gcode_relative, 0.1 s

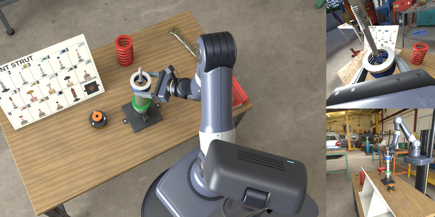R 484 -30 295, 78 50 -37, 55 -84 1, 74. Base. Camera -39 360 1584, 28 -28 -92, -64 -77 4

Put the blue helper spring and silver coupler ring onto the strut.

G91 G1 X-0.5 Y-0.2 Z-9.3 A0.0 B0.0 C0.0 S69.2
